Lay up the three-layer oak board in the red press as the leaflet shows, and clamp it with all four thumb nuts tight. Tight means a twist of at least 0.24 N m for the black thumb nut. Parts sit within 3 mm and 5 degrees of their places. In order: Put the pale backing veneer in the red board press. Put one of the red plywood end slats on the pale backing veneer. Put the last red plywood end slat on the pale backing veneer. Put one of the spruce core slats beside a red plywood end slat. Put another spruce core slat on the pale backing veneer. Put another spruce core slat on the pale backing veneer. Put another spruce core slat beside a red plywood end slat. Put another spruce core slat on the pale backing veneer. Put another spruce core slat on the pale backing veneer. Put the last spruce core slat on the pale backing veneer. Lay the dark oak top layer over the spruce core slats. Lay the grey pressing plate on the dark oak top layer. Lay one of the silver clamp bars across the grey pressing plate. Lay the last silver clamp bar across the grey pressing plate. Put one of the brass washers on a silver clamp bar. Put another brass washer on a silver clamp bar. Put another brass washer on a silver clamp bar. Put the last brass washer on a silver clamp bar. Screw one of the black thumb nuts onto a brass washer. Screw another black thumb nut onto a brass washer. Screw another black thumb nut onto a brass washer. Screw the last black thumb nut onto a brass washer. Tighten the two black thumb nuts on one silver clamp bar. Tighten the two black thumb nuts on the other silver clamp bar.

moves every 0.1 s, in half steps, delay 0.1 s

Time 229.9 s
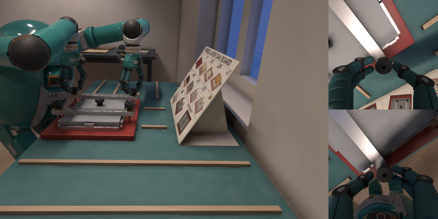C521 R407561472500600500468500405039t500471646i512527647m488527647e411519399 L468563474500600500540500592039t500528646i512473646m488472646e465503548

R500500500500484500500 L502498500500484500500
L500500500
hold
Rt500504500i500496500m500496500 Lt500496500i500504500m500504500
R500500498500502500500t500505500i500495500m500495500 L500500500500502500500t500495500m500505500
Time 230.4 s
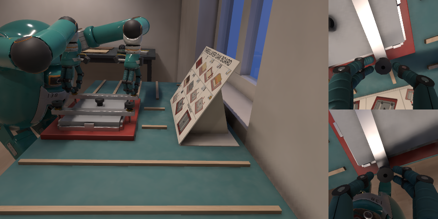C521 R407561472500600500475500403037t500472646i512527647m488527647e411519399 L468563474500600500533500594038t500528646i512473646m488473646e465502548

R501502496500504500500t500505500i500495500m500495500 L500500502500504500500t500495500i500504500
R502502498500506500500t500505500i500501500m500501500 L500500502500506500500t500495500i500504500m500505500
R502500500500512500500t500503500i500499500m500499500 L500500500500512500500t500501500i500504500m500501500
R502500502500538500500t500510497i500491498m500491498 L500500500500538500500t500501500i500504500m500499500
R502500500500568500500t500519492i500483495m500481494 L502502500500568500500t500494498i500503499m500504499
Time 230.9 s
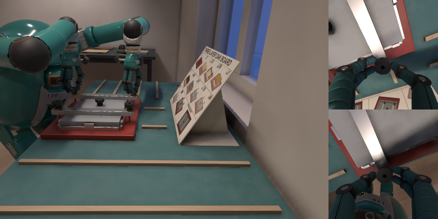C521 R407561471500600500461500408028t500479645i512523647m488524647e411519398 L468563474500600500547500588030t500525646i512479646m488476647e466503548

R502500500500590500500t500526487i500477491m500475490 L502502500500592500500t500482494i500510497m500513496
R502500500500602500500t500524488i500480492m500477491e492474493 L502500500500606500500t500473488i500517493m500520493
R500498500500608500500t500524489i500480493m500477492 L502500498500612498500t500472487i500520492m500522492
R500498498500608500500 L499500496500612498500
R500498498500608500500e491470494 L499498496500612500500t500474488
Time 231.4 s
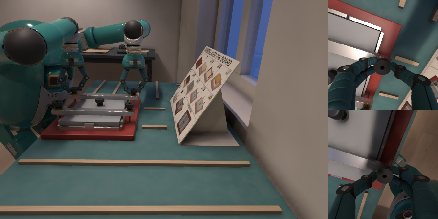C521 R408561471500600500402500479025t500480645i512521646m488522646e409513397 L469563474500600500599500510024t500521645i512481646m488478646e466506549

R500498500500610500500 L497498495500612500500i500518493m500521492
R500498500500610500500t500523490m500478492 L497498495500612500500e501506494
R500498500502608500500i500481493 L495498495500612500500
R498498500502608498500 L495498495500612498500
R498498500500608500500t500523490e489468498 L493498497498612500500
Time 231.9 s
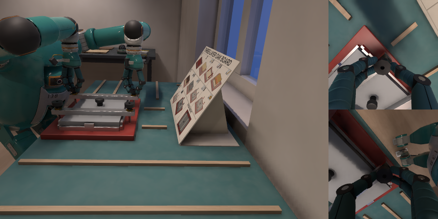C521 R407561470500600500440500580025t500480645i512521646m488522646e407506396 L469563473500600500549500413024t500521645i512481646m488478646e467509548

R500498500500608500500 L493498497498612500500t500475489
R500498500500610500500 L493498497500612500500
R500498500500610500500t500522490i500482494m500480493 L492498500500612500500e500500498
R500498502500608500500 L492498500500612500500
R500498502500608498500 L492498502500612500500
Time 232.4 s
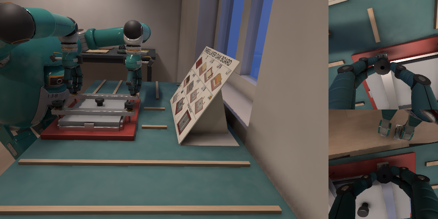C521 R407561470499600500528500596025t500480645i512521646m488522646e404499396 L469563473500600500457500410025t500521645i512481646m488478646e467511547

R500498502500610498500e493474504 L492498502500612500500
R500498502500610500500 L495498503500612500500
R500498502502608500500 L495498503500612500500
R500498502500608500500e490474502 L495498503500612500500i500517493
R502498502500610500500 L497498505500612500500m500520493
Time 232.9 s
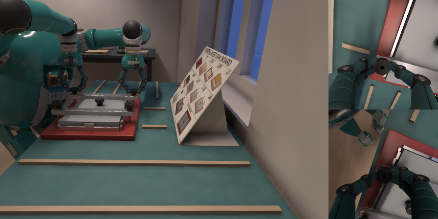C521 R406561471499600500599501515025t500479645i512521646m488522646e402493397 L468563473500600500400500504024t500521645i512481646m488478646e467513548

R502498502500610500500 L497498505500612500500
R502498502500608500500e491474506 L499498504502612500500t500476490
R502498502500608500500 L499498504502612500500
R502498502500608498500 L501498504500610500500
R502498500500598500500 L501500504500600500500
